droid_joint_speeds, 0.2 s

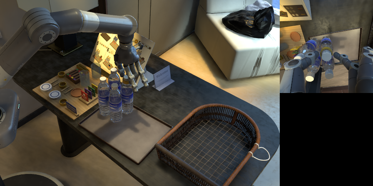R joints 0 41 31 79 -44 77 74, 660 215 996, 1 -1 -100, 48 -88 1, 46, tips 0 -36 176, 30 114 166, 0 33 178, -30 111 168. Torso joints 749. Base. Camera 486 -960 1934, 15 74 -66, 98 -18 2

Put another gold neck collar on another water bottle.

[-0.04, -0.23, -0.01, 0.03, 0.05, 0.24, 0.01, 0.67, 0.000, -0.005, 0.000, 0.000, 0.021, -0.020, 0.000, 0.000, 0.000, 0.000, 0.038, -0.030, 0.000, 0.000, 0.000, 0.00]
